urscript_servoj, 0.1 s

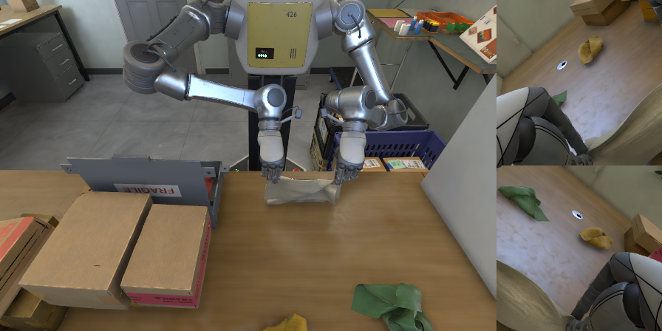R joints 78 39 -97 124 34 -81 111, 564 -15 119, 0 0 -100, 100 4 0, 0, tips 17 43 133, 18 59 134, 7 49 68, -11 46 61. L joints 25 34 -34 129 19 -96 47, 567 177 121, 0 0 -100, -99 12 0, 0, tips 17 -43 133, 18 -59 134, 7 -49 68, -11 -47 60. Torso joints 698. Base. Camera 1099 -71 682, -72 -3 -69, -3 100 -1
servoj([1.3669, 0.6815, -1.6954, 2.1621, 0.5855, -1.4148, 1.9445]) # right
rq_move(255) # right
set_thumb([0.017, 0.043, 0.133]) # right
set_index([0.018, 0.059, 0.134]) # right
set_middle([0.007, 0.049, 0.068]) # right
set_ring([-0.011, 0.046, 0.061]) # right
servoj([0.4375, 0.5919, -0.6019, 2.2431, 0.3349, -1.6680, 0.8240]) # left
rq_move(255) # left
set_thumb([0.017, -0.043, 0.133]) # left
set_index([0.018, -0.059, 0.134]) # left
set_middle([0.007, -0.049, 0.068]) # left
set_ring([-0.011, -0.047, 0.060]) # left
set_torso([0.698])
set_base([0.000, 0.000, 0.0000])

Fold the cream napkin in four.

servoj([1.3771, 0.6803, -1.7081, 2.0988, 0.5900, -1.3541, 1.9210]) # right
set_thumb([0.018, 0.054, 0.129]) # right
set_index([0.019, 0.049, 0.131]) # right
servoj([0.4657, 0.5917, -0.6118, 2.1735, 0.3426, -1.6169, 0.8181]) # left
set_thumb([0.017, -0.052, 0.131]) # left
set_index([0.019, -0.051, 0.131]) # left
set_middle([0.007, -0.048, 0.068]) # left
set_base([0.000, 0.000, 0.0004])
